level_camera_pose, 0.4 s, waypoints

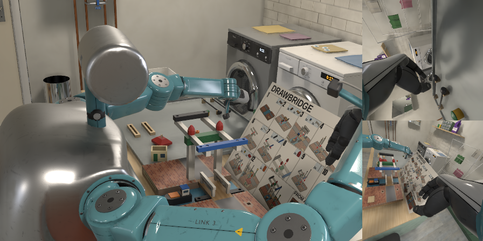R 287 381 745, -35 93 15, 39 0 92, 32, tips 15 23 124, 21 70 125, 4 70 125. L 198 619 1624, -32 56 77, -92 0 -39, 8, tips 15 -30 124, 16 -62 125, 6 -44 74. Base. Camera 673, 0 39 92, 100 -1 0
R572595436465593515539500592032t500500500i500500500m500500500 L549655656468556577408500461008t500500500i500500500m500500500 B500500500

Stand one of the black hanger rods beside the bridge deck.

Ri500499500 L549662656468556577408500461009i500499500m500500501
